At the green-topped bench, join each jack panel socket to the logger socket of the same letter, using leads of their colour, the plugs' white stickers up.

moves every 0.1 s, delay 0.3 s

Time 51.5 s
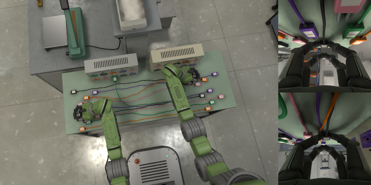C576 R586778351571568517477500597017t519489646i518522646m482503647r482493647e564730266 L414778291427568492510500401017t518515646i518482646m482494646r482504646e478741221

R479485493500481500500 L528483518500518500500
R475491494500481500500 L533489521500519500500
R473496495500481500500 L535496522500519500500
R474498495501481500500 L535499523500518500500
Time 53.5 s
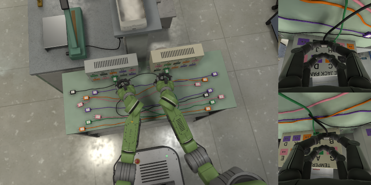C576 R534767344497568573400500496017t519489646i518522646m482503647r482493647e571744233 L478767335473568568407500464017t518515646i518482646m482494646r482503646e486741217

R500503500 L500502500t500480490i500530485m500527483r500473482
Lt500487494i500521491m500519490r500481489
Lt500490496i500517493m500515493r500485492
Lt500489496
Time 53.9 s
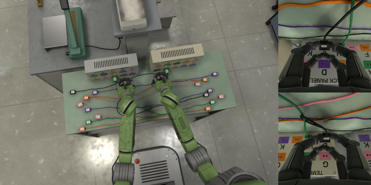C576 R531771347488568572401500483017t519489646i518522646m482503647r482493647e572745233 L480771338487568572402500482017t518515646i518482646m482493646r482503646e485742217

R500500500 L500500499500501500500i500517494
R502502504502498500500 L498502502500502500500
R504504507504497501500 L496504506500503500500
R503504508503498501500 L497502507500503500500
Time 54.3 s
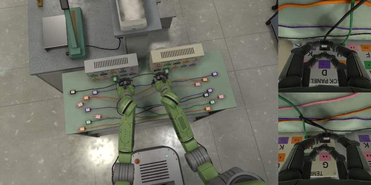C576 R531771347487568572401500483017t519489646i518522646m482503647r482493647e571745233 L480771338487568572402500483018t518516646i518482646m482493646r482504646e485742217

R501501507 L499500507
R499499506 L499500505
R499499504501500500500 L499499504502500500500
R499499502505500501500 L499500502506500501500
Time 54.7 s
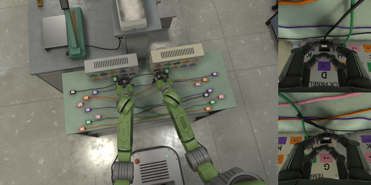C576 R532773349485566574402500480017t519489646i518522646m482503647r482493647e572746234 L479772340490568573401500486018t518516647i518482646m482493646r482504646e484742219

R500499501509500502500 L499499501512500502500
R501500499514500502500 L500499498517500502500t500487495i500519493m500517492r500483491
R501500497517500503500 L501499497519500502500
R501500497519500504500 L501501497519500502500
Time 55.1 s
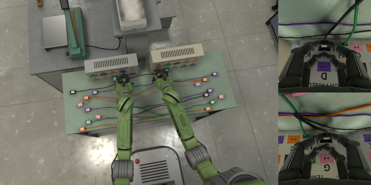C576 R532773352485565575402500480017t519489646i518522646m482503647r482493647e572746235 L479773343490567574401500487018t518516647i518482646m482493646r482504646e484742219

R501500497518500504500 L501501497518500502500t500488495i500517493m500515492r500485492
R500500498512500503500 L501500499512500502500
R499499501 L500499501
R499498505 L499499504i500517494
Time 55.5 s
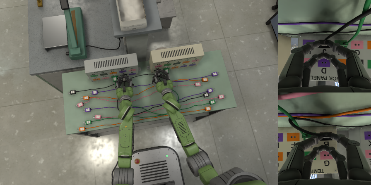C576 R532772352482544588402500480017t519489646i518522646m482503647r482493647e575751227 L478772342488544589401500487018t519516647i518482646m482493646r482504646e484748210

R499497508501500500500 L499499506
R499498509 L499499507
R499499510 L499499509t500486494i500520492m500519491r500481490
R499498510 L498500509t500483493i500524490m500522488r500478487
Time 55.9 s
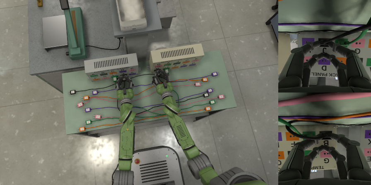C576 R531773352481535592402500480017t519489645i518522646m482503647r482493647e576753225 L478772343488535593401500487018t519516647i518482646m482493646r482504646e484750208

R498499511 L498500510t500481492i500527488m500525486r500475485
R498499512 L498500510t499479490i500530485m500528483r500472482
R498499510 Lt499477489i500533483m500531480r500469479
R499499507 L499500506t499476488i500535482m500532479r500468478
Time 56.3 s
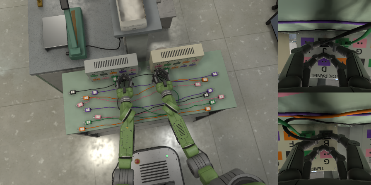C576 R531772354481535592402500480016t519490645i518522646m482503647r482493647e575752227 L478772345488535593401500487017t519515646i518482646m482493646r482504646e484750210

R500499504 L500500502
R500499503 Li500534482
hold
L499499503501500500500
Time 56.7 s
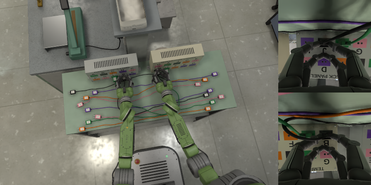C576 R531772354481535592402500480016t519490645i518522646m482503647r482493647e575752227 L478772345488535593401500487017t519515646i518482646m482494646r482503646e484750211

hold
Rt499517492i500472489m500471482r500529483 Lt500482492i500527488m500525486r500475485
R499499503t500506497i500490497m500489495r500511495 L500499502t500494498i500510497m500509496r500491496
R500499502t500499500i500500501m500501500r500499500 L500499501t500501500i500500501m500499500r500501500
R500499501t500499500i500501500r500499500 L500499500t500501500i500499500m500499500
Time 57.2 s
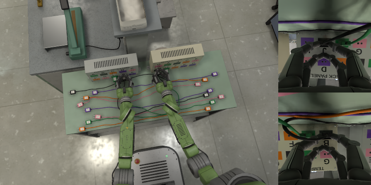C576 R531772354481535592402500480017t519490645i518522646m482503647r482493647e575753227 L478772345488535593401500487017t518515646i518482646m482494646r482503646e484750210

R501498499500500500500t500499500i500501500m500501500r500499500 L500498499500500500500t500501500i500499500m500499500r500501500
R501494496497500499500t500498499i500501499m500502499r500499499 L500494496497500500500t500502499i500498499m500499499r500502499
R502490492493501499500t500494500i500505500m500506499r500494499 L501489491493500499500t500506500i500495500m500493500r500507500
R504486486489501498500t499488501i500512500m500516499r500484499 L502485484488499498500t500511500i500488500m500484500r500518500
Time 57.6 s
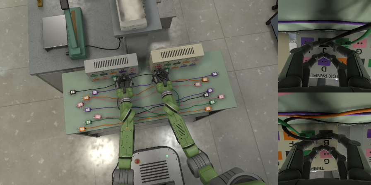C576 R531772354481534592402500480021t519487645i518524647m482505648r482491648e575753226 L478772345488535593401500487021t519517646i518480646m482491646r482505646e484750209

R506485482487500497500t499488501i500510500m500520499r500484499 L502485480486497498500t500508501i500491501m500485501r500518501
R512489481487503498500t499493501i500505500 L500489479487493498500t500503500i500496500
R519494483489507498500i500499500r500495500 L497495480489489498500i500501500m500495500r500507500
R525498489491512499500i500497500 L491499484491486498500t500499500i500503500
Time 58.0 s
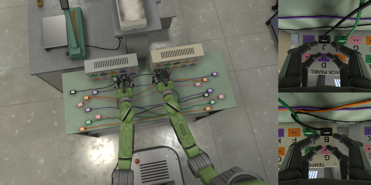C576 R532768350483545587402500480037t519478646i518532647m482514647r482482647e575751226 L479768340487546588401500486037t519525646i518472646m482482646r482516646e484748208

R530500495493516500500i500496500m500501500 L487499489493484498500i500504500
R534500500494518500500i500496500 L484500494494484498500
R535499504495518500500i500495500 L482499497494484498500
R536499506495518500500i500495500 L482499497494483497500
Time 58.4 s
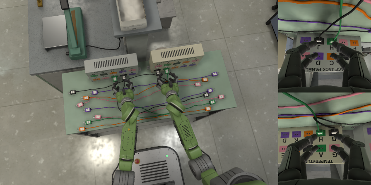C576 R542766344494558581400500493043t518474646i518533646m482526646r482474647e576748225 L476766332475559577405500469038t519526646i518472647m482474646r482526646e485744208

R536499506495518500500 L482498497496483497500
R537499506495518501500 L482499497497484499500
R537499506496519501500 L482500496498484499500
R537499505498519500500 L482499496499484500500
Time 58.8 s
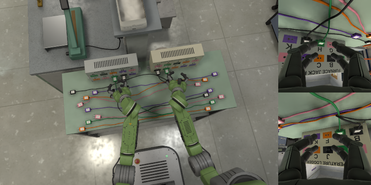C576 R557766346515564575402500520037t518474646i518528646m482526646r482474647e575746228 L468766331461566564415501447036t519526646i518474646m482474646r482526646e485742215

R537499505499519500500 L482499496500484500500
R537500505499519500500 L482499496500484500500
R537499505500519500500 L482499496500484500500
R537499505500518500500 L482499496500484500500
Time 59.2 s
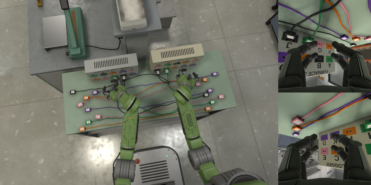C576 R574766348533568565411500546036t518474646i518526646m482526646r482474647e574743235 L459766329448568551430500428036t519526646i518474646m482474646r482526646e486740221

R538499505500518500500 L482499496500484500500
R537499505500519499500 L483500496500484500500
R536499505500519499500 L483500496500484500500
R534499506500519500500 L482499497500484500500
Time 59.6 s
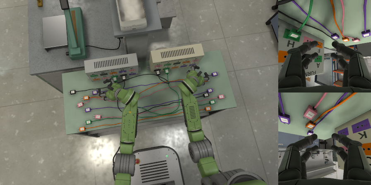C576 R591766351550569553427500568036t518474646i518526646m482526646r482474647e575741243 L451766327437568537449501414036t519526646i518474646m482474646r482526646e486737227

R532499506500518500500 L483499497500484500500
R525501506500518500500 L486501498500484500500
R519505505500518500500 L488505499500484500500
R513508504500518500500 L491508501500484500500
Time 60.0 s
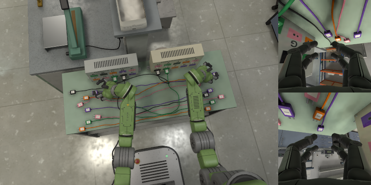C576 R607767354563568537449500586036t518474646i518526646m482526646r482474647e576737253 L443766326430568521472500404036t519526646i518474646m482474646r482526646e485734235

R507511503500517500500 L495511501500486500500
R502509502501513500500 L498509500500490500500
R500505500501508500500 L499506499500493500500
R500501498500504500500
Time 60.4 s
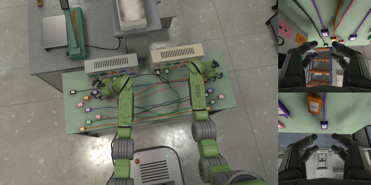C576 R615770356571568518475500597036t518474646i518526646m482526646r482474647e577731265 L439769326427568504495500400036t519526646i518474646m482474646r482526646e484730244

hold
hold
hold
hold
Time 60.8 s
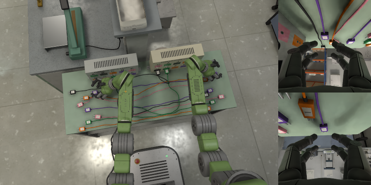C576 R615772356572568511485500599036t518474646i518526646m482526646r482474647e576727272 L438772326427568497504500400036t519526646i518474646m482474646r482526646e484728250

hold
R499500499 L500500500
hold
R499499499 L500500499
hold
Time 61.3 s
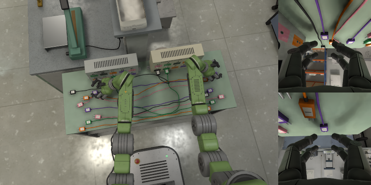C576 R615772356572568511485500599036t518474646i518526646m482526646r482474647e576727272 L438772326427568497504500400036t519526646i518474646m482474646r482526646e484728249

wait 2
R501501498500498500500 L497503499500501500500
R502503498500495500500 L494508499
R503510498501493500500 L493513499500501500500
R505515498501493500500 L494515499500501500500
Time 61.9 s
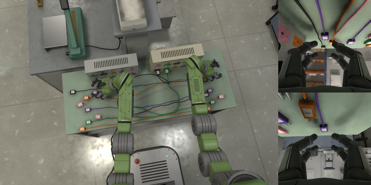C576 R615772356572568511485500599036t518474646i518526646m482526646r482474647e576727272 L438772326427568498503500400036t519526646i518474646m482474646r482526646e484728250

R504515498 L496513498
R502512499500498500500 L499509499
L500504499
R500502499 L500501499
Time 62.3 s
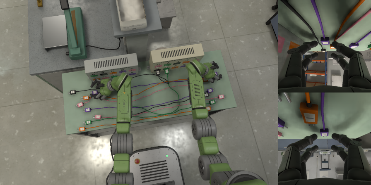C576 R617777356571568518476500597036t518474646i518526646m482526646r482474647e577731268 L436778326427568498502500400036t519526646i518474646m482474646r482526646e483729250

Li500499500
hold
Rt500502500i500498500m500498500r500503500 Lt500498500i500502500m500502500r500498500
Rt500505500i500495500m500495500r500505500 Lt500496500i500504500m500505500r500495500
Rr500505500 Li500505500
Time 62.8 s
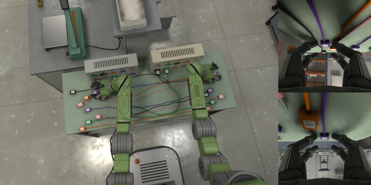C576 R617780356571568518475500597036t518474646i518526646m482526646r482474647e577732267 L436779326427568498502500400036t518526646i518474646m482474646r482526646e483730250

Rt500505500i500495500m500495500r500505500 Lt500495500i500505500m500504500r500495500
Rt500505500i500495500m500495500r500505500 Lt500495500i500505500m500504500r500495500
Ri500495500m500495500r500505500 Lt500495500i500505500m500504500r500495500
Rt500505500i500495500m500495500r500505500 Lt500495500i500505500m500504500r500495500
Rt500499500i500499500m500495500r500505500 Lt500495500i500505500m500504500r500495500
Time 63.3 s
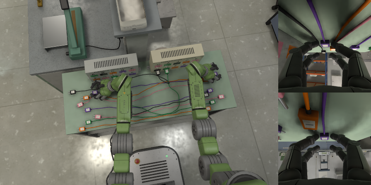C576 R617780356571568518475500597027t518479646i518522646m482521646r482479647e578732267 L436779326427568498502500400029t518523647i518478646m482479646r482521646e483730250

Rt500499500m500495500r500505500 Lt501499500i500501500m500504500r500495500
Rm500495500r500505500 Li500500499m500504500r500495500
Rm500495500r500505500 Lm500505500r500495500
Rm500495500r500505500 Lr500495500
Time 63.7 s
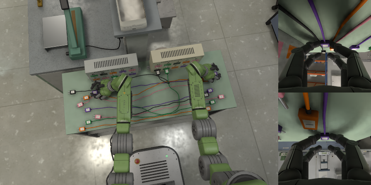C576 R617780356571568518475500597021t518482647i518519647m482516646r482485647e577732267 L436779326427568498502500400021t518519647i518482647m482483646r482516647e483730250

Rm500495500r500505500 Lm500505500r500495500
Rm500495500r500505500 Li500499500m500505500r500495500
Rt500502499i500498499m500499499r500502499 Lm500505500r500495500
Rt500509497i500487496m500490495r500511495 Lm500505500r500495500
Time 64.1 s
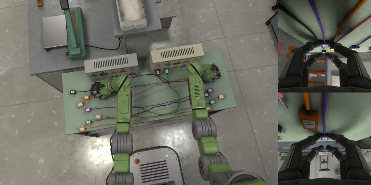C576 R617780356571568518475500597022t518481647i518519647m482510647r482490647e578732267 L436779326427568498502500400022t518519647i518481646m482488646r482510647e483730250

Rt500513495i500482493m500485491r500516491 Lm500505500r500494500
Rt500511496m500485493 Lm500506499
Rt500511496 Lm500508499
Rr500514493 Lt500493498i500507498m500511495r500489494
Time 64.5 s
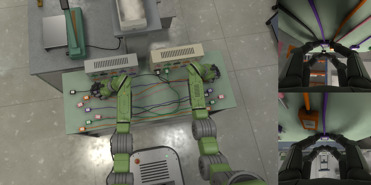C576 R617780356571568518475500597021t518482646i518519647m482507646r482493647e578732267 L435779326427568498502500400023t518519647i518480646m482492647r482506647e483730250

Lt500484494i500521492m500524487r500475486
Lt500475488i500532484m500534476r500464475
R500498499 Lt500475487i500534482m500536474r500462473
R500494498 L500496498m500536475
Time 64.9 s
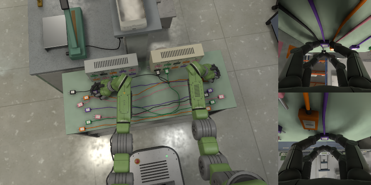C576 R617780356571568518475500597018t518483646i518517646m482506645r482495646e578732267 L435779326427568498502500400022t518519647i518481646m482493649r482505649e483730250

R499489498 L501490497500501500500
R497483496500496500500 L505482497500505500500
R494477495500492500500 L509477497501509500500
R490476494500488500500 L515476497501514500500
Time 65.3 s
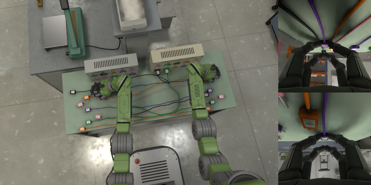C576 R617779356571568518475500597018t518483646i518517646m482506646r482495646e578732267 L436779326427568498502500400017t518516646i518483645m482495647r482504648e483730249

R486477494500484500500 L519479498500517500500
R482483494500482499500 L523484500500518500500
R479489495500482499500 L527489502500518500500
R477495495500482500500 L529494504500518500500
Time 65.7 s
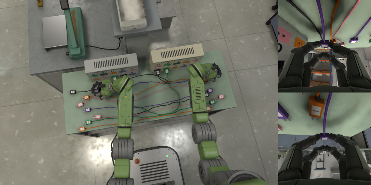C576 R615772355569569524467500594018t518483646i518517646m482506646r482495646e577734261 L438772326427568506492500400017t518516646i518483645m482495647r482504648e484732242

R477498495500482500500 L530498504500518500500
R477500495501482500500 L530499504500518500500
R477500495501481500500 L530499504500519500500
R477499495500481500500 L530500504500519500500
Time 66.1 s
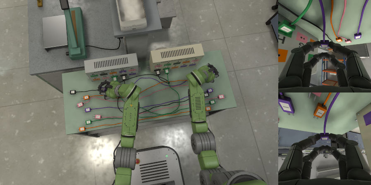C576 R606766353559568543440500580018t518483646i518517646m482506646r482495646e577738250 L451766327433568528462500407017t518516646i518483645m482495647r482504648e487734233

R476499495500482500500 L530500504500518500500
R476499496500482500500 L530499504500518500500
R477499496500482500500 L529500504500519500500
R477499495500482500500 L527500504500519500500
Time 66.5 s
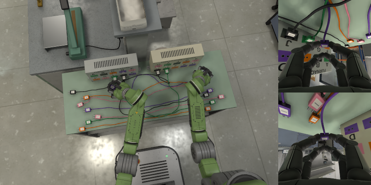C576 R595766352544568558420500561018t518483646i518517646m482506646r482495646e577741241 L465766330443568545438500422017t518516646i518483645m482495647r482504648e489737226

R477500495500481500500 L525499504501518499500
R478500497500481501500 L525499505501518499500
R480500499500482501500 L525500506500519500500
R482502503500482500500 L523503509500519500500
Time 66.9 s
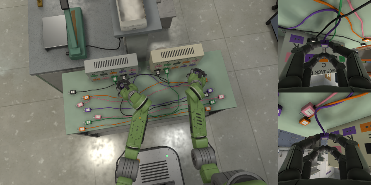C576 R584766350527568568407500537018t518483646i518517646m482506646r482495646e578743234 L478766333457568559419499442017t518516646i518483645m482495647r482504648e489739221

R485505505500482500500 L520505510500518499500
R490509506500482500500 L513509509500515499500
R494511506500483500500 L507511508500511500500
R497509504500488500500t500512495i500482493m500484492r500516492 L503509505501507500500
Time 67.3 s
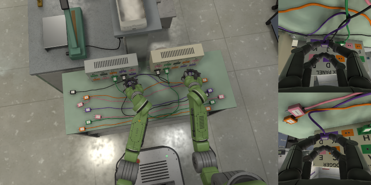C576 R575766350507568573401500510018t518483646i518517646m482506646r482495646e579744231 L489766336475568569406500466017t518516646i518483645m482495647r482504648e489740219

R499505501501492501500t500511496i500484494m500486493r500514493 L500506502
R500501500
R500500499500499500500
hold
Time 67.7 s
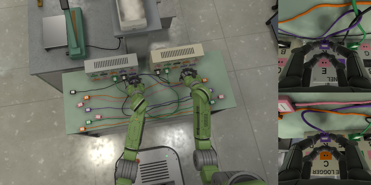C576 R571771353491569572401500487018t518483646i518517646m482506646r482495646e580744233 L493770340487568572401500483017t518516646i518483645m482495647r482504648e488741220

hold
R500503502502501500500 L499502503500504500500
R500505505503501500500 L498504507501508500500
R499504506 L497502508
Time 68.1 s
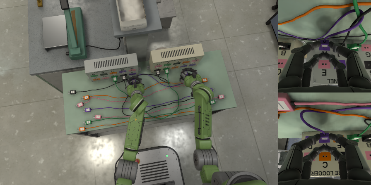C576 R571771354488568572401500483018t518483646i518517646m482506645r482495646e580745233 L493771340488568572401500483017t518516646i518483645m482495647r482504648e488741220

R499501506 L498500507
R499499506 L499499505
R499499505501500500500 L499500504501500500500
R499499503505500501500 L499499503506500500500
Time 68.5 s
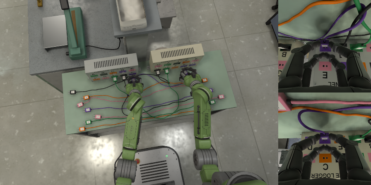C576 R571773356488566574401500484018t518483646i518517646m482506645r482495646e580745233 L493772343493567573400500490017t518516646i518483645m482495647r482504648e487741221

R499499501510500502500 L500499501511500501500
R500499498515500502500t500513495i500482493m500484492r500516492 L500500498516500502500
R500499497518500503500t500511496i500484494m500486493r500514493 L500499497519500502500
R500500496519500503500t500512495i500482493m500484492r500516492 L500500496520500501500
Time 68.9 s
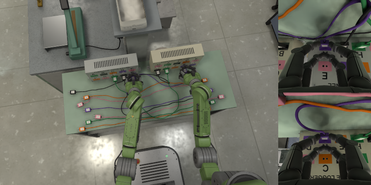C576 R570773358488564576401500484018t518483646i518517646m482506645r482495646e580746235 L492772346493565576400500490017t518516646i518483645m482495647r482504648e487742222

R500500496518500503500t500511496i500484494m500486493r500514493 L500500497518500501500
R500500499512501502500t500512495i500482493m500484492r500516492 L500500499512500501500
R500500501t500511496i500484494m500486493r500514493 L500498501
R499499504 L499498505
